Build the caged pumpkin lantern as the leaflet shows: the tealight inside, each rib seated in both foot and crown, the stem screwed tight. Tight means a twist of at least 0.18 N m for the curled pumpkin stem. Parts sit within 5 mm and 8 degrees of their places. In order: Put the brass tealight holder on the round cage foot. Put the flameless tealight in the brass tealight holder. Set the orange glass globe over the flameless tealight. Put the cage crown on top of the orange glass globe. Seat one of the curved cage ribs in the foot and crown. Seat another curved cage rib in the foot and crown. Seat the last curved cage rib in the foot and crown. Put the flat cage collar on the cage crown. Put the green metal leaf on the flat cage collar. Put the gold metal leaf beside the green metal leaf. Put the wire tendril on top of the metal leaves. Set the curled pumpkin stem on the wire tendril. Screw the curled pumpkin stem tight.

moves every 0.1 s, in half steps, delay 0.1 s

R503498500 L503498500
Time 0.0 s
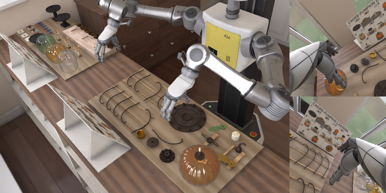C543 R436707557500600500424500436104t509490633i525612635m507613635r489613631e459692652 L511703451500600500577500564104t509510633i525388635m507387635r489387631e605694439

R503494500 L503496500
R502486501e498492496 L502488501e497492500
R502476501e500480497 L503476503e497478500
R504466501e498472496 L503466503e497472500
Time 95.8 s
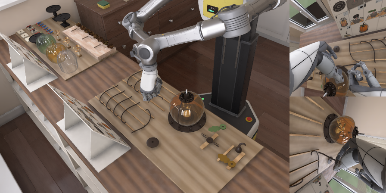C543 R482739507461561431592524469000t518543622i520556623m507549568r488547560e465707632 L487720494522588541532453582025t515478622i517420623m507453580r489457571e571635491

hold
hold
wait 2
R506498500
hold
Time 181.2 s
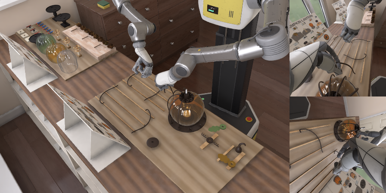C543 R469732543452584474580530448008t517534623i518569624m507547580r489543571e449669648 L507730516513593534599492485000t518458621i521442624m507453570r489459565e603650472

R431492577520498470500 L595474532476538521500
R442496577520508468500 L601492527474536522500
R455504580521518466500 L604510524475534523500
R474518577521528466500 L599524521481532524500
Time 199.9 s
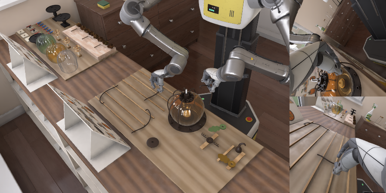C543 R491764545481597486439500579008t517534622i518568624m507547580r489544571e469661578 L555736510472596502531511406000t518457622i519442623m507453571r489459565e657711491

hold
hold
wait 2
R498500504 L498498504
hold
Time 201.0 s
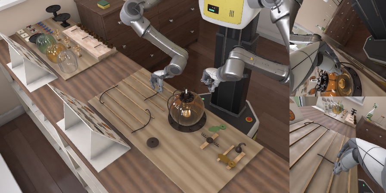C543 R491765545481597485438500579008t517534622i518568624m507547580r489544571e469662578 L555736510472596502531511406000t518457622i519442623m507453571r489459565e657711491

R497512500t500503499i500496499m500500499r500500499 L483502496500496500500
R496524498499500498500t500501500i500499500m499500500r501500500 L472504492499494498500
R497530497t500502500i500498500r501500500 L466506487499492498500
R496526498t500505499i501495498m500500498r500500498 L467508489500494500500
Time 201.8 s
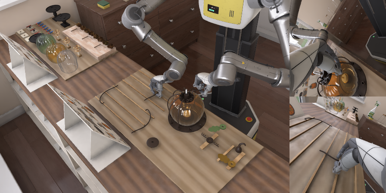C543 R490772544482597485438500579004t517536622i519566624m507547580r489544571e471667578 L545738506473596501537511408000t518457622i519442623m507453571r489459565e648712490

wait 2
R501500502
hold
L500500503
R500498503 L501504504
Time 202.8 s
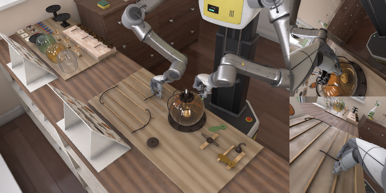C543 R490772544482597485438501579005t517535622i518566624m507547580r489544571e471667578 L545740506472596501537511408000t518457622i519442623m507453571r489459565e649714491

L500508503
hold
hold
hold
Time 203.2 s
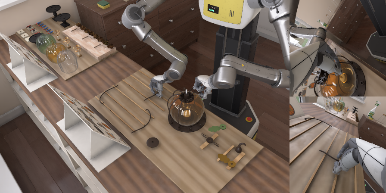C543 R490772544482597485438501579005t517535622i518566624m507547580r489544571e471667578 L545742506472596501537511408000t518457621i519442623m507453571r489459565e649714492

Rt500503500i500497500 L500502503t501496499i501505498r500501501
Rt501505500i501495500 Lt500499500i500501500r500499500
Lt500501500i500499500r500499500
Rt501505500i501495500 L501498502t500501500r500500499
Rt501505500i500495500 Lt500501500i500499500
Rt501505500i500495500 Lt500501500i500499500
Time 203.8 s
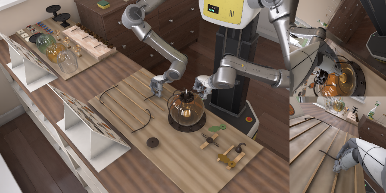C543 R490772544482597485438501579000t518540622i519562624m507547580r489544571e471667578 L545742506472596501537511408000t518459622i519440624m507453571r489458565e649714492

Rt501504500i500495500 L500496503t499505500i499495500m500500501r500500501
Rt500502499i500497498 L501494502t499509500i499491499m500500505r500499504
Rt500504498i501495497m500500498r500500498 L505482503t498512501i498488500m499500507r500498505
Rm500500497r500500497 L507466502t498513500i498488500m499500507r500498504
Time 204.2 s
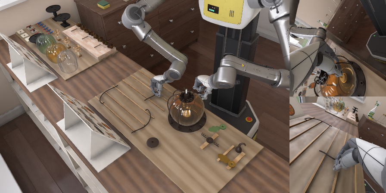C543 R490772544482597485438501579000t518543623i519559625m507547580r489544571e471667578 L545742506472596501537511408002t517463622i519435623m507453572r489459566e649714492

Rt501506498i501494498m500500496 L496446495498494501500t498512500i498489500r500499503
R500496503i501495498m500500497r500500497 L483432489498486501500t499507500i499493500m500500503r500499502
R500484503t501506498m500500497r500501497 L463422484497480503500e465482480
R503468503499502498500t501507497i501495497m500500497 L448418481494474502500e449482480
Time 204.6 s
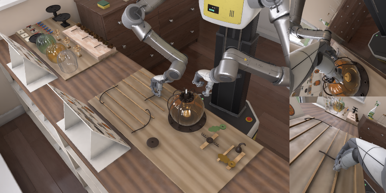C543 R490772544482597485438501579000t519544623i520557624m507547576r489544568e470667578 L544731504472596499542511410023t515477622i517422623m506453579r489457571e648710488

R512456505500518494500t501508497i501494497m500500497r500501498 L438418482493470504500
R523452509504534489500t501509497i501493497m500500497r500501498 L433422483493468504500
R533460511506546482500t501509496i501492496r500501497 L427426485491468502500
R539468512506556479500t501510496m500501498 L424428491493468501500
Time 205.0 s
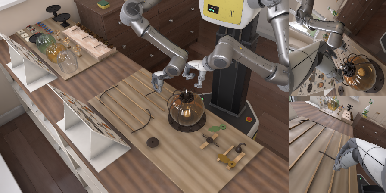C543 R492763545484598488449502586000t519544623i520557624m507547573r489545565e468662579 L531714499471595488560508420024t515478622i517421624m507453580r489456571e636705484

R537476513505560478500t501511495i502491495m500501498r500501498 L419432503493468498500
R536480512501560476500t501511495i502490495m500501498r500501498e481500527 L414436513493466495500
R534484513498560476500t501512494m500501498e476502536 L411444525494466492500
R534486513496560477500t501511494m500500498r500500498e474508543 L411450534494466492500
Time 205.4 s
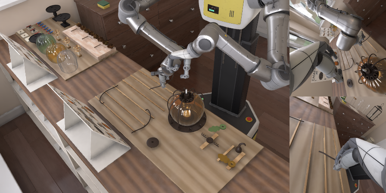C543 R501758547496600494490506599000t519545623i520557624m507548570r489546562e465661583 L514699498478595478578503437024t515478622i517421624m507453580r489456571e616697481

R532488513495560478500t501512494i502490494m500500498e472510550 L410456539493464495500
R530490511492562478500t501511495r500500499 L409458541490462498500
R529490510490562479500t501511495 L410460536487460500500
R525490508489560481500t501511495 L411464531487460503500
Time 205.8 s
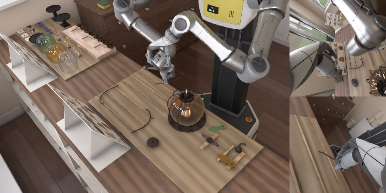C543 R508756549508599489535508593000t519545623i520557624m507548568r489546560e459662594 L494689504491595469592496460025t515478622i517421624m507453580r489456571e591686485

R522490505487560482500t501511495 L419476522485462504500
R518490500486562483500t501511495e475508576 L431488511485468504500
R515492496486562486500t501511495e480506572 L455506499490478503500
R511492491484562487500t501512495e482508575 L479520491494488502500
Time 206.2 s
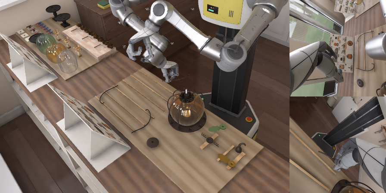C543 R513753550512596475574508567000t519545623i521557624m507548568r489546560e453664610 L477684509500592460599495488025t515478622i517421624m507453580r489456571e572677495

R504490486483562489500e487508571 L497518490
R496488483483562489500e490506569
R489486478481562490500e493512569 L504498499498500501500
R484484475479560491500
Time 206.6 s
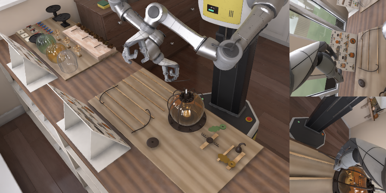C543 R513751546504592461596507526000t519545623i521558624m507548568r489546560e449665625 L474687507501591458600496493025t515478622i517421624m507453580r489456571e570678496

R477480470478560492500
R474476467476558494500
R472474464475558498500
R469470461474558501500
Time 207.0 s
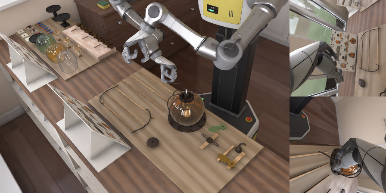C543 R507747539489586450598502482000t519545623i521558624m507548568r489546560e450674640 L473687507501590457600496493025t515478622i517421624m507453580r489456571e570678496

R466466460473558505500e561636553
R464464460472558508500e572638533
R462460459473558512500e577632508
R464458457475556516500
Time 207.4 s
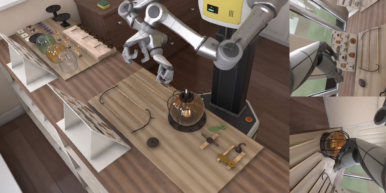C543 R499740530466576445582496443000t519545623i521558624m507548568r489546560e461700650 L474687507501590457600496493025t515478622i517421624m507453580r489456571e571678496

R465456459474556519500
R466454460477556522500
R466452460479556525500
R467450457481556527500
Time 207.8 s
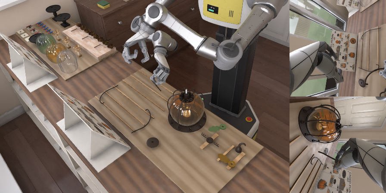C543 R489730521437562454554492416000t519545623i521558624m507548568r489546560e477722642 L473687507501590457600496493025t515478622i517421624m507453580r489456571e570678496

R468450456485554529500
R468448456488554529500
R471450459490550529500
R475454464494546526500
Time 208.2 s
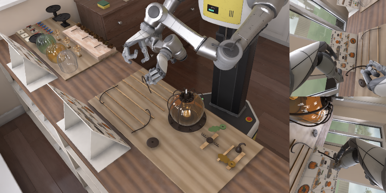C543 R480719512413543478519489402000t519545623i521558624m507548568r489546560e491730622 L473687507501590457600496493025t515478622i517421624m507453580r489456571e570678496

R481464471495534522500
R487476482497524515500
R495486494499512508500t502509495i500492496
Rt502506497i500495498
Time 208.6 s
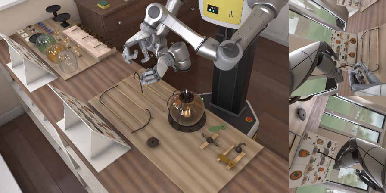C543 R474711507404529501495486401000t519545623i521558624m507548568r489546560e496728606 L474687507501590457600496493025t515478622i517421624m507453580r489456571e570678496

Rt502505497i500496498
Rt502506497m500500501r500500501
hold
Rt502506497
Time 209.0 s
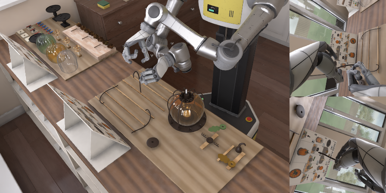C543 R474710507404528502494486401000t519545623i520558624m507548568r489546560e496728605 L474687507501590457600496493025t515478622i517421624m507453580r489456571e570678496

R503498500
R504498499 L506498500
hold
R503498500 L503498500
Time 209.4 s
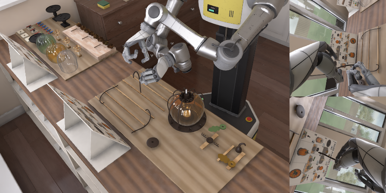C543 R474710506404528502494486401000t519545622i520558624m507548569r489546561e496728605 L474687507501590457600496493025t515478622i517421624m507453580r489456571e571678496

hold
hold
R501498502499498498500 L502502499500502500500t501496500i501504500
R501498502497494500500 L503508495501506502500t501493500i501507500
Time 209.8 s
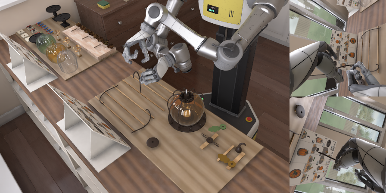C543 R474710506404528502494486401000t519545622i520558624m507548569r489546561e496728605 L474687507501590457600496493024t515478622i517421624m507453580r489456571e571678496

R503498503497492500500e484496516 L504514492504510502500t502490500i501510500
R503496503496488498500 L502518490504510502500t500496500i500505500
R503496503496488498500 L502520487504510502500t500496499i500504499m500500499r500500499
R503498503496492498500 L502522487504508502500t500499500i500501500m500499500r500500501
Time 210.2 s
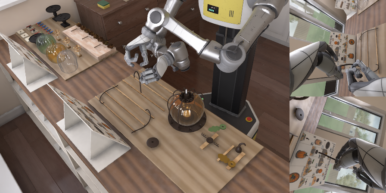C543 R474710506404529495501484401000t519545622i520558624m507548569r489546561e494728608 L474691505497591459599497487012t516470622i518429624m507453580r489456571e573680495

R504498502497496500500 L504522489t501496500i501504500r500500501
R503498500 L502522490501502502500t500500501i500501500r500500501
L502516493t500496499i501505498m500500499r500500499
L502512496t500499500i500501500m500500501
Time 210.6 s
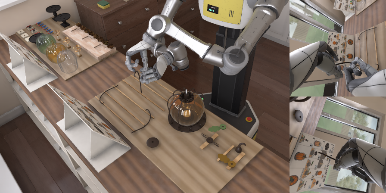C543 R475710506405529491503482402000t519545622i520558624m507548569r489546561e493728610 L473696502495592461599498483009t517467622i518431623m507453580r489456572e576683494

Lt500497500i500502500m500500501
L503500500t500495499i500504499m500500498r500500498
Lt500499500i500501500m500500501r500500501
Lm500500501r500500501
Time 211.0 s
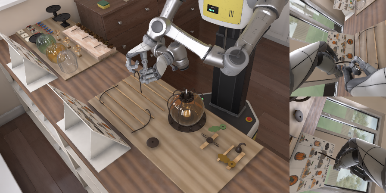C543 R475710506405529492503482402000t519545622i520558624m507548569r489546561e493728610 L473697502495592461599498483003t517463622i519435623m507453579r489456570e577685494

Lt500500501i500500501m500500502
Lt500496501i500504501
hold
Lt501495500i501505500
Lt501494500i501506500
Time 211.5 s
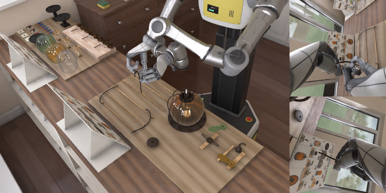C543 R475710506405529492503482402000t519545622i520558624m507548569r489546561e493728610 L473697502495592461599498483000t518461623i519437624m507453580r489456571e577685494

Lt501494500i501506500
Lt500499499i500501499
L504500502t500496498i500504497m500500499r500500499
Lt501492496i502508495m500500496r500500497
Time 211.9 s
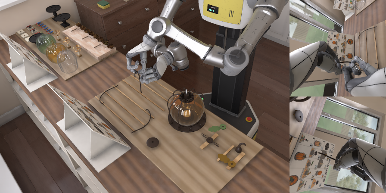C543 R475710506405529492503482402000t519545622i520558624m507548569r489546561e493728610 L473697502495592461599498483000t518458623i519439625m507453580r489456571e577685494

L503498500t501489495i502511494
Lt501490496m500500496r500500497
Lt501490496m500500497r500500497
R501498502 Lt501490496m500500497r500500497
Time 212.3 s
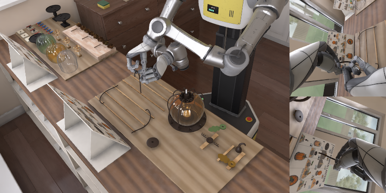C543 R475710506405529492503482402000t519545622i520558624m507548569r489546561e493728610 L474697502495592461599498483000t519457622i519441623m507453576r489456568e577685494

Lm500500497r500503499
Lr500503499
hold
Lr500502500
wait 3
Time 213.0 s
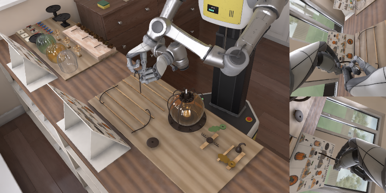C543 R475710506405529492503482402000t519545622i520558624m507548569r489546561e493728610 L474697502495592461599498483000t519457622i519441623m507453573r489461566e577685494

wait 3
Rt501503499i500498499
R501498502500502500500t500500499i500499500
R501498502500500500500t500499500i500501500
Rt500499500
Rt500499500i500502500
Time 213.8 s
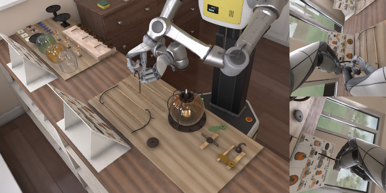C543 R474710506405529492503482402000t519544622i520559624m507548569r489546561e493728610 L474697502495592461599498483000t519457622i519441623m507453573r489461566e577685494

R506498500500502500500t500498500i500502500
R518494503t499495500i499505500
R532488504500498500500t499492500i499508500m500499505r500498505
R540486516502494496500t499492500m500498508r500499506 L496498495500504500500
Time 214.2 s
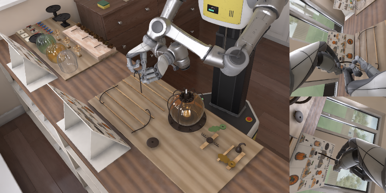C543 R477709507405530492503482402000t518541622i519562624m507548569r489546561e494728609 L473697502495592461599498483000t519457622i519441623m507453573r489461566e577685494

R538488533502492490500m500498508r500499506 L492498491500508500500
R525496557505486478500m500500506r500499505e494512542 L513490484500516500500
R508504577510480465500m500501504r500498504e479508568 L542480475499526498500
R491512586515476461500t500499500e467500585 L569470470497532500500
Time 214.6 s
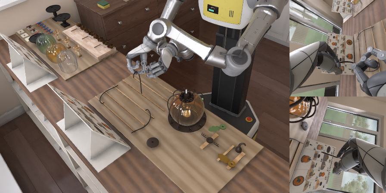C543 R483709516410541485510484402007t517534622i519568624m507547578r489544569e495731614 L475696499492592461597498474000t519457622i519441623m507453573r489461566e578684492

R473520583518474459500r500500502e457490594 L589464469500536500500
R453530571520476459500 L599466471502538499500
R435536560522478461500 L600470473500538497500
R422540547522480463500 L601474477500538497500
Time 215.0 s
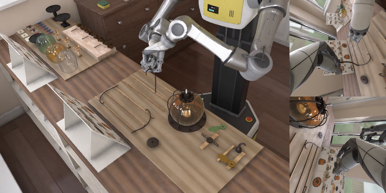C543 R476716532430568477525493403008t517533622i519568624m507547580r489544571e486729634 L493689492481591463586497449000t519457622i519441623m507453573r489461566e595682481

R416542540520484465500 L604478483500538497500
R412544535520486465500 L607486491500540494500e584496476
R410542529518486466500 L608492495500542494500e581498481
R408542528518486466500 L606504502502542493500e581500487
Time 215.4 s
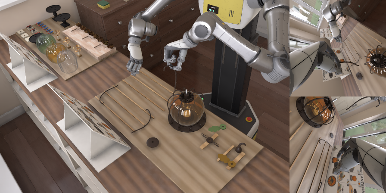C543 R458726540453586482537500407008t517533622i519568624m507547580r489544571e474717650 L515686490473591469567495426000t519457622i519441623m507453573r489461566e615681474

R408542528517488465500 L604516509501542492500e577504492
R407538529519488463500e463452484 L598530514501542492500
R409540532520488462500 L592544516502540490500
R413540534519490460500 L583558514502540490500
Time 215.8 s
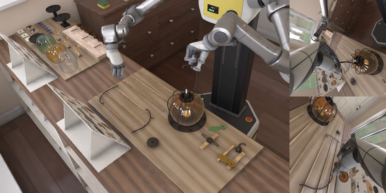C543 R438736546479597492546503411008t517533622i519568624m507547580r489544571e465705652 L536690492468592478541493409000t519457622i519441623m507453573r489461566e633683472

R416542537519490460500 L576570512502540493500
R427550538520490462500 L565578505502538493500
R440560538520492465500 L555584500504536492500
R463572534516494473500 L545592494504534492500
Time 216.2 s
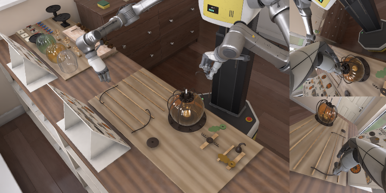C543 R422748554509599506554500416008t517533622i519568624m507547580r489544571e459697639 L551706494467594488513492401000t519457622i519441623m507453573r489461566e646688475

R482578528511496483500 L535596492503532495500
R497566521508498494500 L523594491502528496500
R506546513506500500500 L514588491502524496500
R508526509504500502500 L500566497502516496500
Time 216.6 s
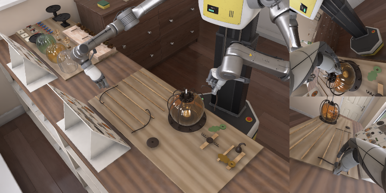C543 R418762560521597512556498417008t517533622i519568624m507547580r489544571e459694623 L557727492469595498490494401000t519457622i519441623m507453573r489461566e650696479

L493542501500508497500
L493520501
L498504501498500501500
hold
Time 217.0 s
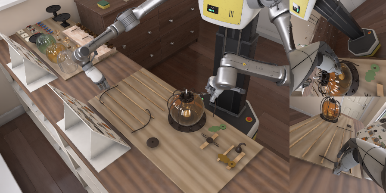C543 R419765560521597513556500417008t517533622i519568624m507547580r489544571e460695621 L555735492470595501484496401000t519457622i519441623m507453573r489461566e647700481

hold
hold
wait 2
R505496503
hold
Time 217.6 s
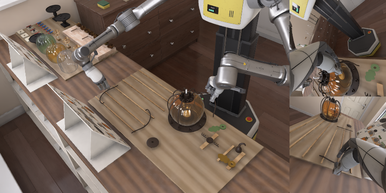C543 R419765560520597514556500417008t517533622i519568624m507547580r489544571e460695621 L555735492469595500484495401000t519457622i519441623m507453573r489461566e647700481

R504496502
hold
hold
R505504503 L494502502503500500500
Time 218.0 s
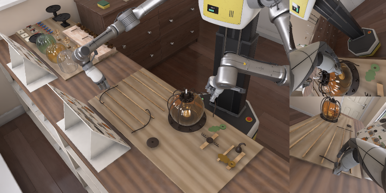C543 R419765560520597513556500417008t517533622i519568624m507547580r489544571e460695622 L556735492469595500484495401000t519457622i519441623m507453573r489461566e647700481

R508512504 L485504504504502502500
R510522505 L475506505507502502500
R510526505 L467506507507502502500
R510524505 L468508506506502500500
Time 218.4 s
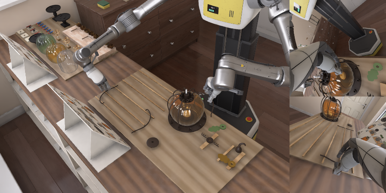C543 R420768561520597513556500417008t517533622i519568624m507547580r489544571e460697622 L552736493469595504483498401000t519457622i519441623m507453573r489461566e644701481

R508516504 L475506505504502502500
R507506502 L485502504501500502500
L494500505
L500500503
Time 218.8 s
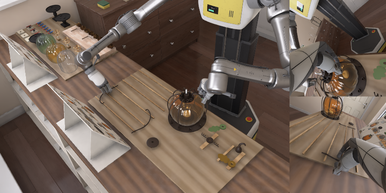C543 R420772561521597514556500417008t517533622i519568624m507547580r489544571e462698620 L546738494468595507482502402000t519457622i519441623m507453573r489461566e638702482

L503500500
hold
hold
L503500500
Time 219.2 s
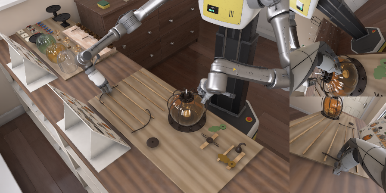C543 R421772561520597514556500417008t517533622i519568624m507547580r489544571e462698620 L546738494468595507483501402000t519457622i519441623m507453573r489461566e638702482

L503502500
L504506499
L504510499500498503500
L503512500
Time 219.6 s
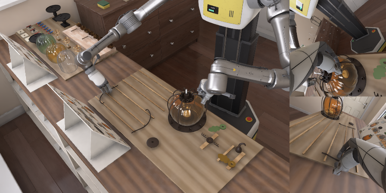C543 R421772561520597514556500417008t517533622i519568624m507547580r489544571e462698620 L546739494468595507483501402000t519457622i519441623m507453573r489461566e638703482

L503510500
L501508502
L501504502
hold
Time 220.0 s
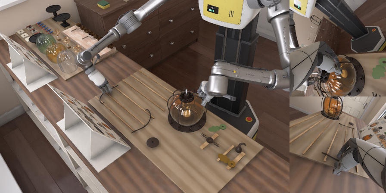C543 R421772561520597514556500417008t517533622i519568624m507547580r489544571e462698620 L546742494467594507483501401000t519457622i519441623m507453573r489461566e639704483

hold
Rt501503500i500496499 L503500500t501495498i501505497r500501501
Rt501505500i500494499 Lt500500501i500501500r500500501
Ri500494500 Lt500501500i500499500r500499500
Rt501505500i501495500 Lr500499499
